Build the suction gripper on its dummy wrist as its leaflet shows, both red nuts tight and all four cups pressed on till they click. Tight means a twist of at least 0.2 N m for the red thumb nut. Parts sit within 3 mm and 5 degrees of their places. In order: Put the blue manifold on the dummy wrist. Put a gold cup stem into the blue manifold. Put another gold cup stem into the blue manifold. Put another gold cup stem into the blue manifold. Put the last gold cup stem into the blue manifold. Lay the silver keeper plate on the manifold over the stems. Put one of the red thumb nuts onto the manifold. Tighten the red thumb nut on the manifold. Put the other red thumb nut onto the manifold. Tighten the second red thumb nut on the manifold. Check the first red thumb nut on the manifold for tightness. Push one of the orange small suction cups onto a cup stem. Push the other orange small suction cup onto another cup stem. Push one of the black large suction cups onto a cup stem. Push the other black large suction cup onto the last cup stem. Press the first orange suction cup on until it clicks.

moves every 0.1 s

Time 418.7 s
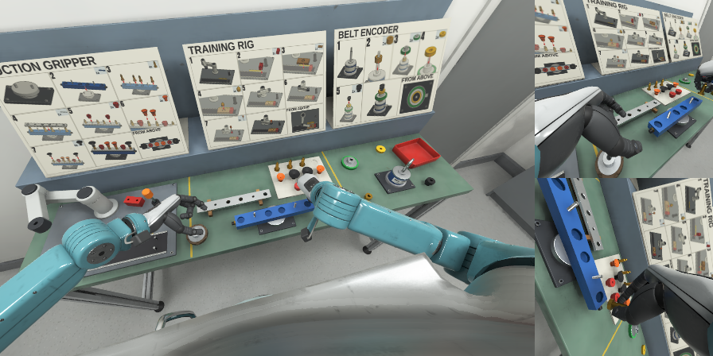C554 R535631326541588524451499587001t515535624i516557626m507544568e597598272 L456627307567574502503500400034t515487625i516419626m506457574e385588220 E486554

R487507495509496485500
R488506496507496487500
R491505496506496490500e487506504
R494503498504497493500e492503504
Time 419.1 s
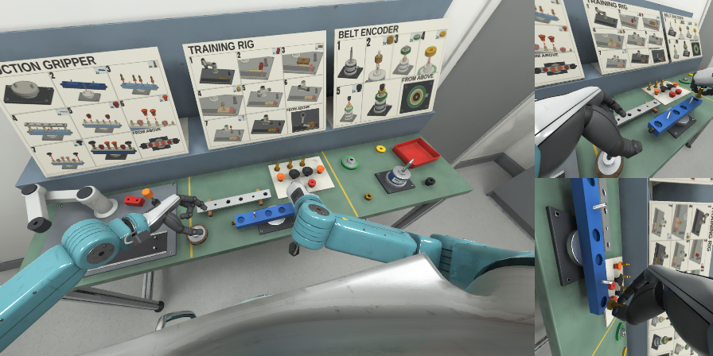C554 R531633325554576536445500584001t515535624i516557626m507544568e589602273 L456627307567574502503500400034t515487625i516419626m506457574e385588220 E486554

R497502499502499496500e495502502
R498501499501500498500
R499501499501499499500
hold
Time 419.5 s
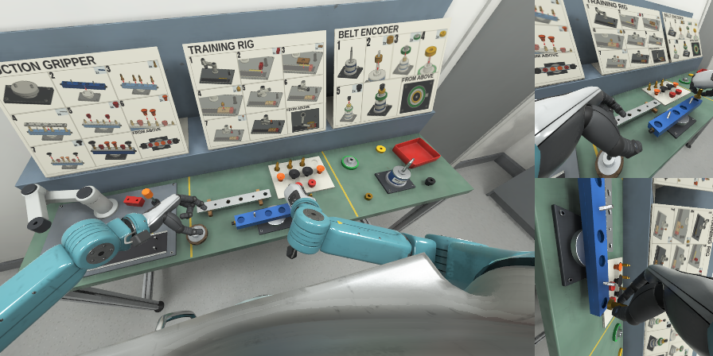C554 R530633325556574538444500583001t515535624i516557626m507544568e588603273 L456627307567574502503500400034t515487625i516419626m506457574e385588220 E486554

R500500500500500500500
hold
hold
R499504500503500497500
R499508500505500494500
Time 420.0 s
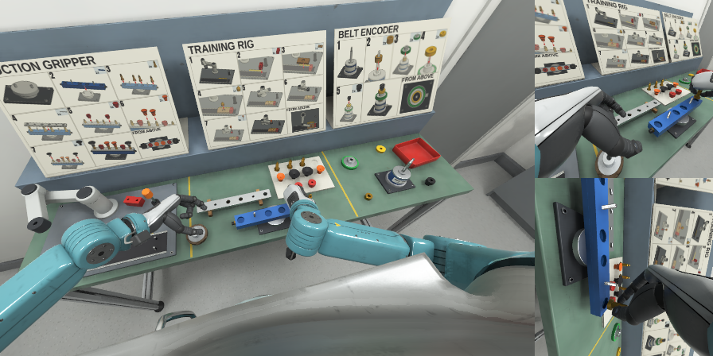C554 R530634325558571540445499583001t515535624i516557626m507544568e587603273 L456627307567574502503500400034t515487625i516419626m506457574e385588220 E486554

R499509500
R500508500
R500507500
R500506500
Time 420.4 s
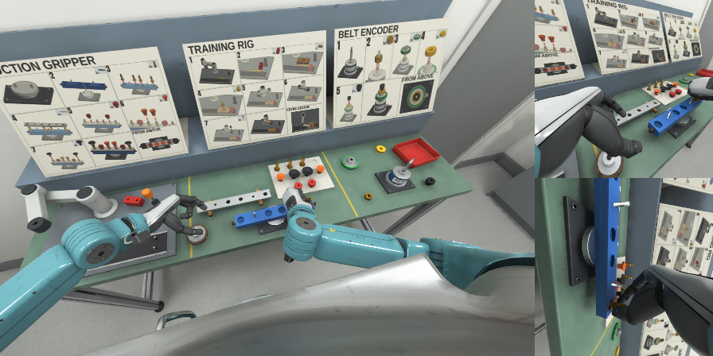C554 R530638325560569541445499583001t515535624i516557626m507544568e586604272 L456627307567574502503500400034t515487625i516419626m506457574e385588220 E486554

hold
R500502500
hold
hold
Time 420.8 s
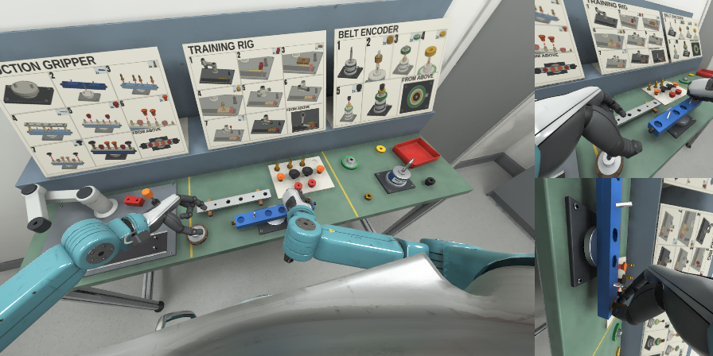C554 R530638325560569541445499583001t515535624i516557626m507544568e586604272 L456627307567574502503500400034t515487625i516419626m506457574e385588220 E486554

hold
Rt500502499i500498499 Lt500495500i500505500
Rt501500500i500500501 Lt500491499i500509499m500500499
Rt500499500i500501500 Lt500498500i500501500m500499500
R500500500t500498500i500502500 Lt500494499i500506499
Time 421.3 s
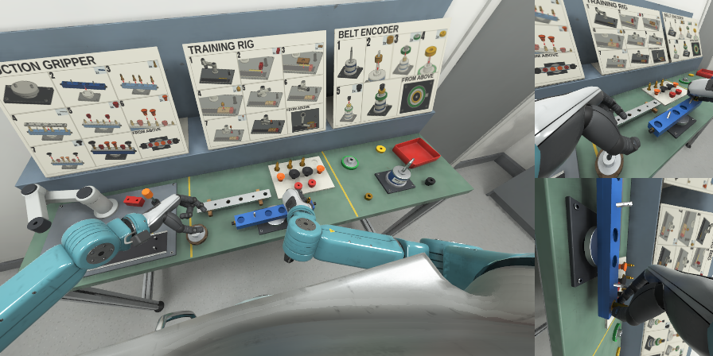C554 R530638325560569541445499583003t515534624i516558626m507544568e586604272 L456627307567574502503500400027t515482624i516424625m506456574e385588220 E486554

Rt500497500i500502499 Lt500501500i500498500m500500501
Rt500497500i500503500
Rt500492500i499509500m500500502
Rt500495500m500499503
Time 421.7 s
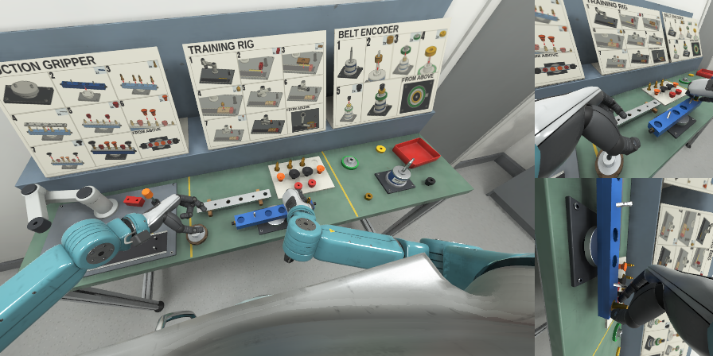C554 R530638325560569541445499583011t515528624i515564626m507544569e586604272 L456627307567574502503500400027t515482624i516424625m506457575e385588220 E486554

Ri499506499m500500505
Rm500499503
Rm500500502
Rm499500502
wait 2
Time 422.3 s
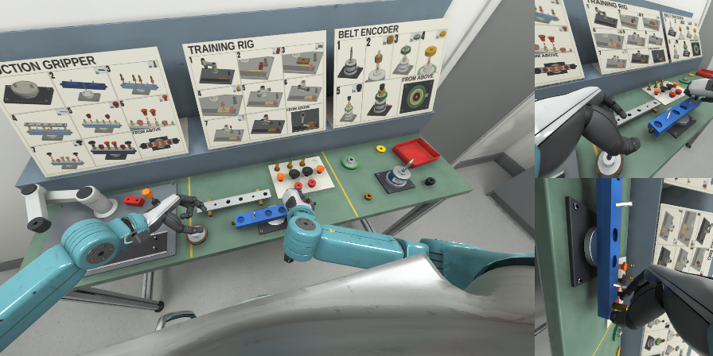C554 R530638325560569541445499583015t515526624i515568625m506543574e586604272 L456627307567574502503500400027t515482624i516424625m506457575e385588220 E486554

R499494499499500501500
R497485497498500503500
R497476498496500507500i500499500
R500471502493501511500
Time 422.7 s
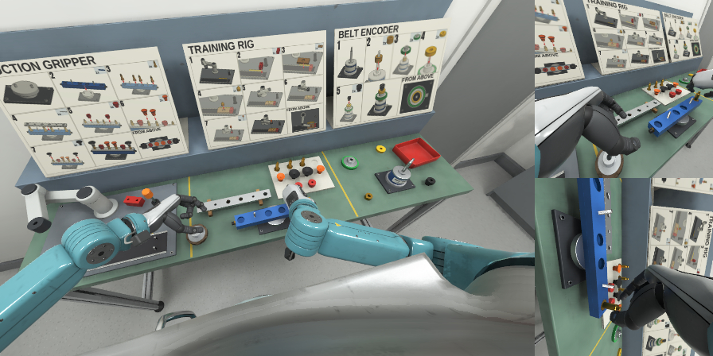C554 R529631324555575537445499583014t515526624i515568625m506543574e586604273 L456627307567574502503500400027t515482624i516424625m506457575e385588220 E486554

R504475508492503514500
R506485514495505516500
R507494518497507517500e515492501
R508499520498509517500e515492499
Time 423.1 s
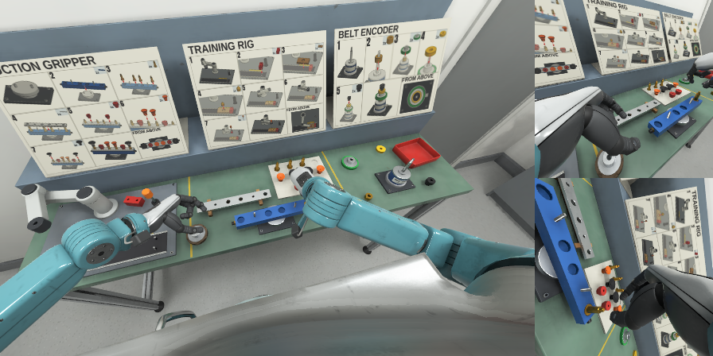C554 R531626330537589527453493588014t515526624i515567625m506543574e591601274 L456627307567574502503500400027t515482624i516424625m506457575e385588220 E486554

R509500521498509517500
R509500520499509517500
R509500520499509517500
R509501520499508517500
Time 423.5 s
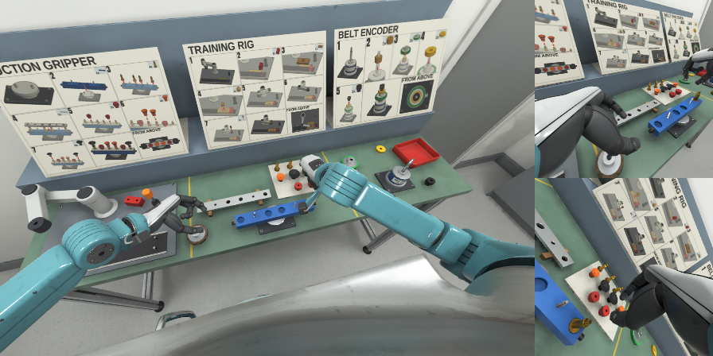C554 R533626339517596521468485594014t515526624i515567625m506543574e596598273 L456627307567574502503500400027t515482624i516424625m506457575e385588220 E486554

R509501521499508517500
R509502520498509517500
R509503519498509517500
R508504519499508517500
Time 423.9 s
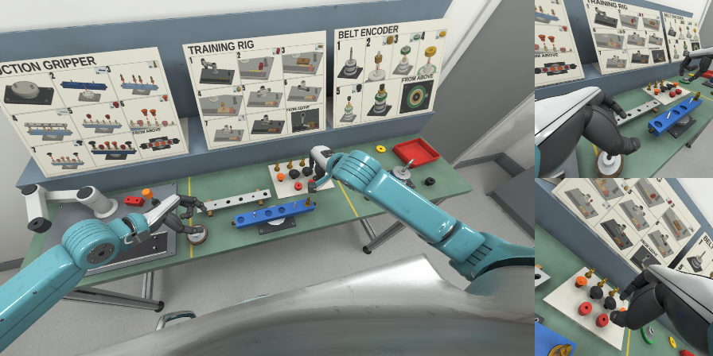C554 R536628347494598518485482597014t515526624i515567625m506543574e600597270 L456627307567574502503500400027t515482624i516424625m506457575e385588220 E486554

R508504519499508517500
R508505518498507517500
R508506518498507517500
R509507518498508517500
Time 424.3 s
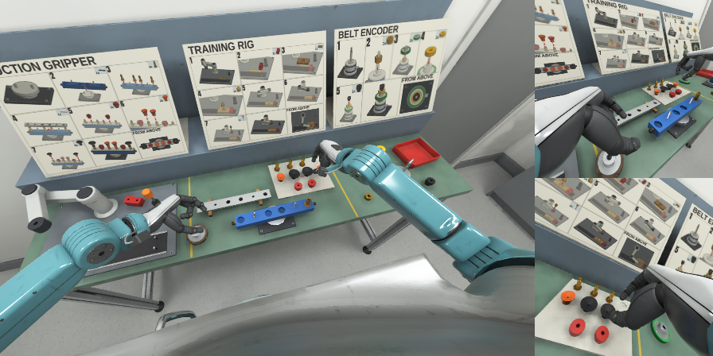C554 R539630355471594517501483599014t515526624i515567625m506543574e600597268 L456627307567574502503500400027t515482624i516424625m506457575e385588220 E486554

R508508517497508517500
R508508517498507517500
R508508517498507518500
R508509517498507518500
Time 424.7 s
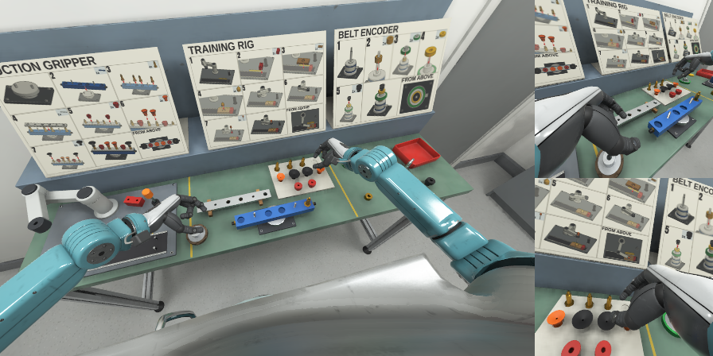C554 R542633363449584517515489598014t515526624i515567625m506543574e600598267 L456627307567574502503500400027t515482624i516424625m506457575e385588220 E486554

R507509517498507517500
R507510517497507517500
R503512516497506516500
R497515514498505512500
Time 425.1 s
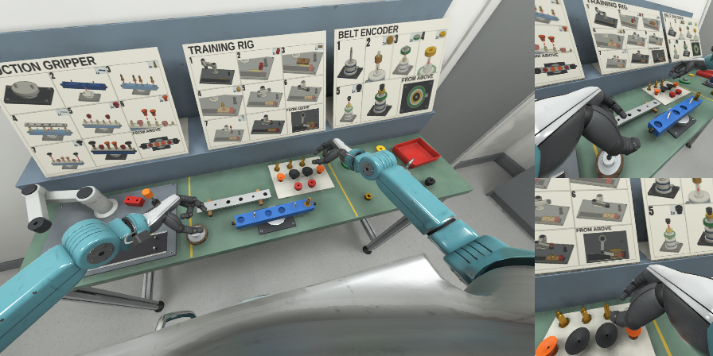C554 R543637370432570520526498597014t515526624i515567625m506543574e598599269 L456627307567574502503500400027t515482624i516424625m506457575e385588220 E486554

R494514510499503508500
R493509505
R495505502
R497503501
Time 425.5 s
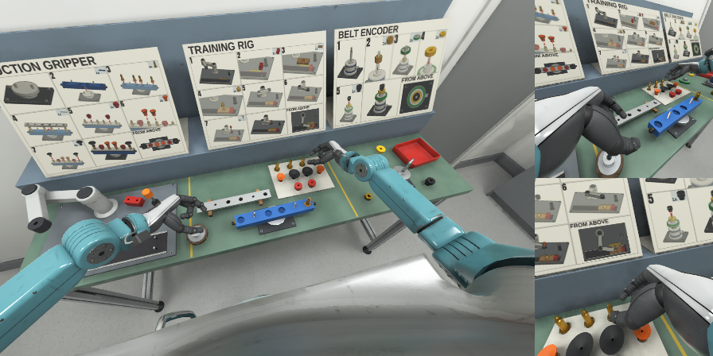C554 R540641372429567520528500596014t515526624i515567625m506543574e594600272 L456627307567574502503500400027t515482624i516424625m506457575e385588220 E486554

hold
hold
R500500500
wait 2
R493506502
R487512504
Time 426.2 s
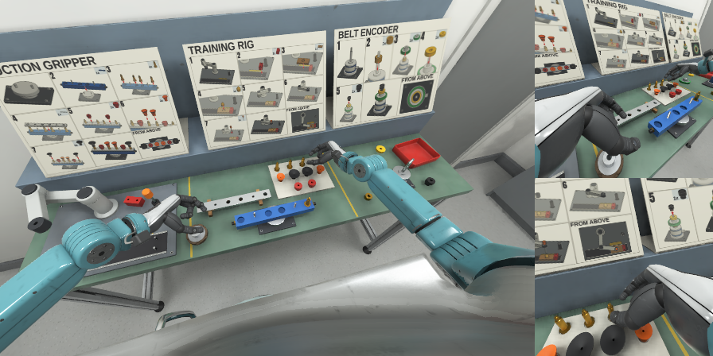C554 R539642373429567521528500596014t515526624i515567625m506543574e592601272 L456627307567574502503500400027t515482624i516424625m506457575e385588220 E486554

R486513505
R489511503
R494506502
hold
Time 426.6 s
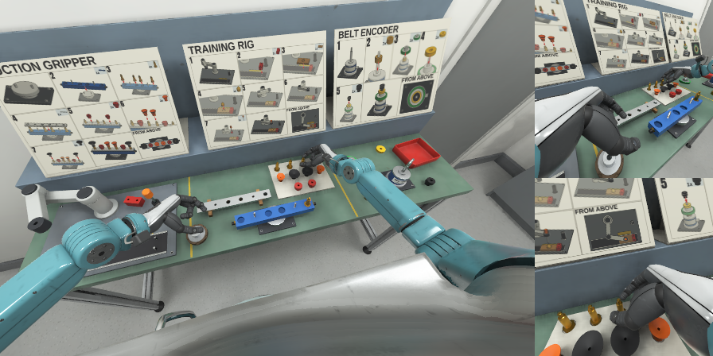C554 R534647374429567521528500596014t515526624i515567625m506543574e588602274 L456627307567574502503500400027t515482624i516424625m506457575e385588220 E486554

hold
hold
Rt500505500i500496500
hold
Rt500505500i500496500
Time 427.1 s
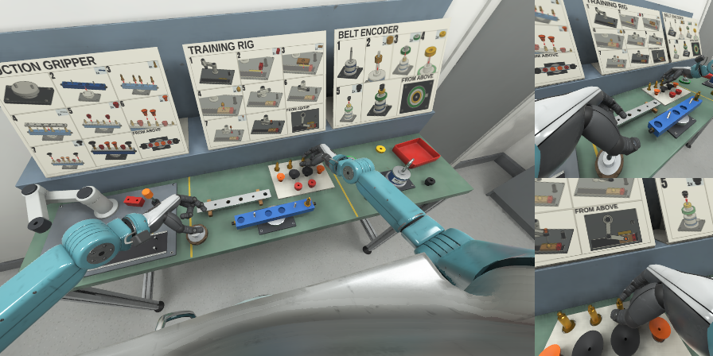C554 R534647374429567521528500596009t515530624i515564625m506543574e588602274 L456627307567574502503500400027t515482624i516424625m506457575e385588220 E486554

Rt500504500i500495500
Rt500504500
Rt500504500i501495500
Rt500504500i501495500
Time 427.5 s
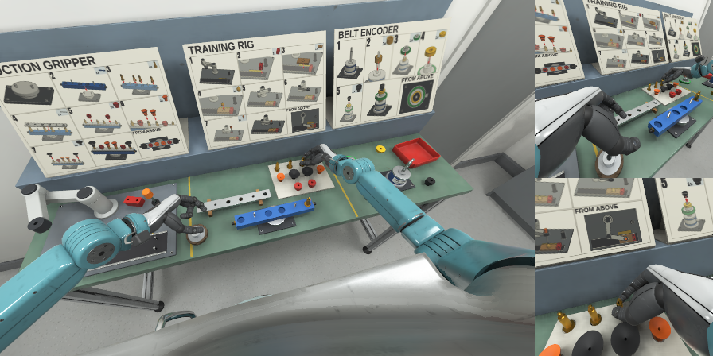C554 R534647374429567521528500596002t515534624i516560626m506543574e588603274 L456627307567574502503500400027t515482624i516424625m506457575e385588220 E486554

Rt500504500i501495500
Rt500501499i500498499
Rt500505498i500495498m500500498
Rt500506498m501500497
